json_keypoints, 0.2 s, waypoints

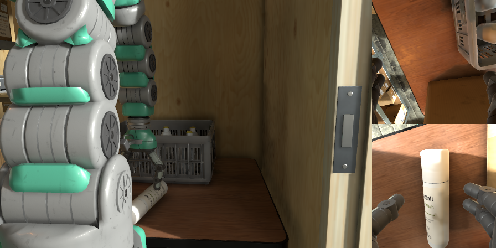R 436 -145 811, -7 0 -100, 8 100 0, 77, tips 0 -48 146, 12 46 147, -12 46 147. L 677 191 983, 0 0 -100, -18 -98 0, 126, tips 0 75 145, 12 -74 147, -12 -74 147. Camera -276 -465 1113, 95 25 -19, 25 -97 -3
{"right": {"points": [444.2, -145.5, 930.4, 431.9, -193.5, 810.7, 439.8, -96.4, 810.7], "thumb": [0.0, -48.1, 145.7], "index": [11.5, 46.5, 146.9], "middle": [-11.5, 46.5, 146.9]}, "left": {"points": [676.6, 191.4, 1102.6, 663.8, 119.5, 982.6, 689.4, 263.3, 982.6], "thumb": [0.0, 75.2, 145.4], "index": [11.5, -74.1, 146.5], "middle": [-11.5, -74.1, 146.5]}}

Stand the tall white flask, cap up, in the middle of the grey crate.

{"right": {"points": [446.1, -144.4, 921.4, 434.0, -189.7, 801.7, 441.4, -97.8, 801.7], "thumb": [0.0, -43.1, 145.7], "index": [11.5, 42.5, 146.9], "middle": [-11.5, 42.5, 146.9]}}
